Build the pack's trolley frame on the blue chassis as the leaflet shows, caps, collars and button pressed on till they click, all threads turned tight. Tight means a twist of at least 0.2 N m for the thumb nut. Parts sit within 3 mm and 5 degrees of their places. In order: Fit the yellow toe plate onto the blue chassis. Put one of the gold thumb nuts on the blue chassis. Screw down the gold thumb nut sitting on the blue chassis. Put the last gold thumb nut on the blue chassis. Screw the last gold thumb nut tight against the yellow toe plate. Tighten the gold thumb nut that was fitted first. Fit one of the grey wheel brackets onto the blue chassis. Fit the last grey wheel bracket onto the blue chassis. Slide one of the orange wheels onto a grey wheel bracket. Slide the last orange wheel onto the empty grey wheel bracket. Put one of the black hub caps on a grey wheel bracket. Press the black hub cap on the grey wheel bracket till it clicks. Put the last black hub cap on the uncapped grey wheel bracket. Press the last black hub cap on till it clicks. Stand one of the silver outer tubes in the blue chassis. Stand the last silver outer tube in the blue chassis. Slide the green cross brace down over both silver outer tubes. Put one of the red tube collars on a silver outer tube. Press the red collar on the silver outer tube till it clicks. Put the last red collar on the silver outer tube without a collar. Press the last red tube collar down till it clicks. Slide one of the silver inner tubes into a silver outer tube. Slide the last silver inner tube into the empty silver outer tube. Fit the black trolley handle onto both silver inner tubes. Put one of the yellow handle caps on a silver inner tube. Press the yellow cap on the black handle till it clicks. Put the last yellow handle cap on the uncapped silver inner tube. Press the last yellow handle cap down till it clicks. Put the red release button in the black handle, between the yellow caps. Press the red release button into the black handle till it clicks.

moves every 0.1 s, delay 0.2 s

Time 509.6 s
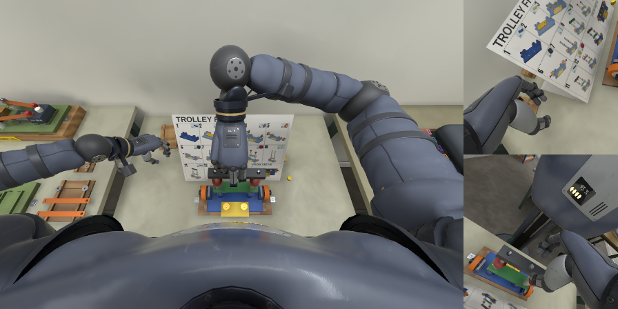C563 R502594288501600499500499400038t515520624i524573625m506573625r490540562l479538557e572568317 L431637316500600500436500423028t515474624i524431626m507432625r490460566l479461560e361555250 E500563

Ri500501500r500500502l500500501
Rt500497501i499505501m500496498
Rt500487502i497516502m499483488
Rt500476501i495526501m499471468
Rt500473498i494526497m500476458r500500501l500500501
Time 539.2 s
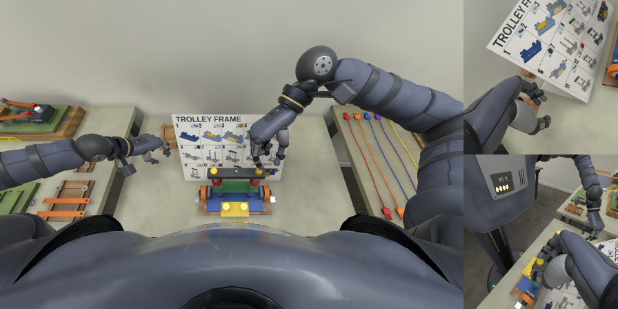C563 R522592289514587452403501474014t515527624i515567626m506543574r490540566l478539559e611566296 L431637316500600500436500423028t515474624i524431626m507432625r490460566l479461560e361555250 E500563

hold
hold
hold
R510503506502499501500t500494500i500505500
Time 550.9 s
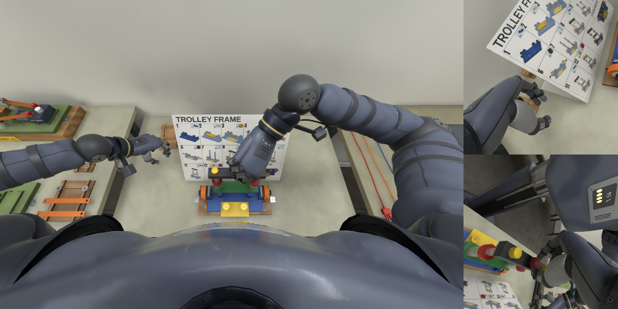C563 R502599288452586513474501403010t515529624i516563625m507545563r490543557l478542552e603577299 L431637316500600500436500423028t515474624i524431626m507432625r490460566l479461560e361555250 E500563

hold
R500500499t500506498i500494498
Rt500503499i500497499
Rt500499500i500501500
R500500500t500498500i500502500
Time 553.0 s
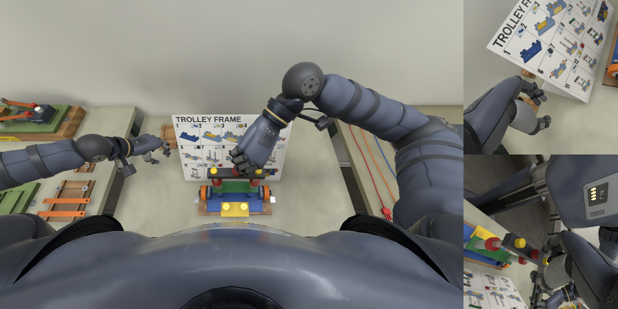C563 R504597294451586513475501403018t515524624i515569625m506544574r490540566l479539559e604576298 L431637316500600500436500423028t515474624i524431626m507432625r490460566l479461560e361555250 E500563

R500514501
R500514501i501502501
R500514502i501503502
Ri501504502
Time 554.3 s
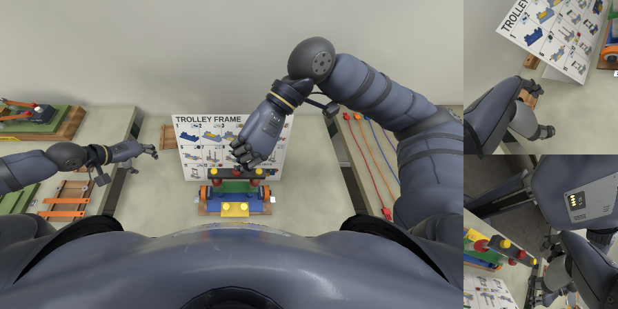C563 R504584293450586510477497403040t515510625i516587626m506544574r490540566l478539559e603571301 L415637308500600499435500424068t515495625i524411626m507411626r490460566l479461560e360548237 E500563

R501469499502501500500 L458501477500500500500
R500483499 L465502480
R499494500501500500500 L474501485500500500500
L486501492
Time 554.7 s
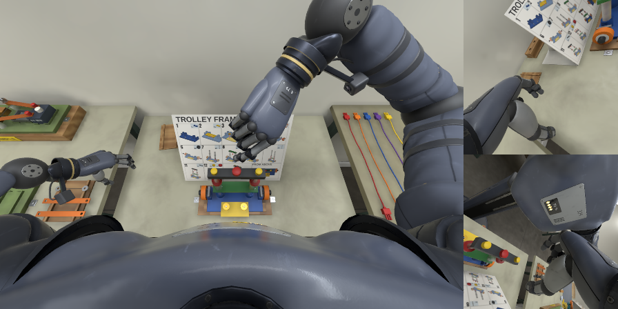C563 R504570293450586512474499403047t515504624i515589626m506544574r490540566l478539559e601562305 L398637299500600500436500423070t515496625i524411626m507411625r490460566l479461560e361542222 E500563

R501501500 L496500497
R501501500 L500500500
hold
hold
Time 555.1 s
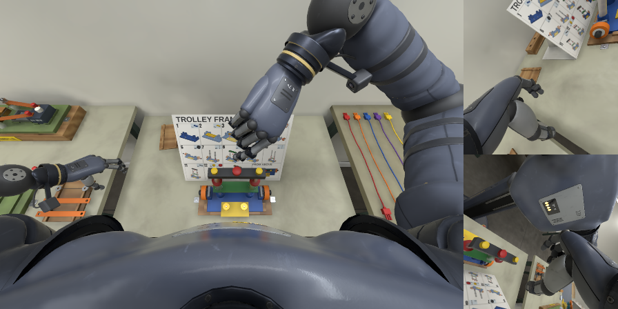C563 R504568293450586513474500403047t515504624i515589626m506544574r490540566l478539559e601561306 L391637295500600500436500423070t515496625i524411626m507411625r490460566l479461560e363541216 E500563

hold
L500500500
hold
hold
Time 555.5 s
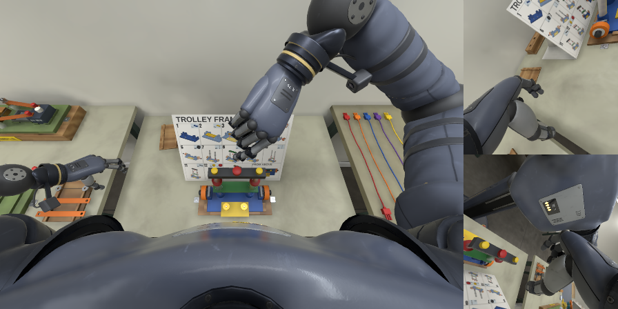C563 R504568293450586513474500403047t515504624i515589626m506544574r490540566l478539559e601561306 L391637295500600500436500423070t515496625i524411626m507411625r490460566l479461560e363541217 E500563

hold
hold
hold
hold
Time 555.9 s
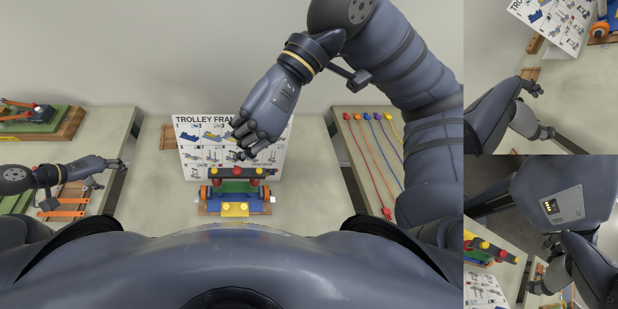C563 R504568293450586513474500403047t515504624i515589626m506544574r490540566l478539559e601561306 L391637295500600500436500423070t515496625i524411626m507411625r490460566l479461560e363541217 E500563

done
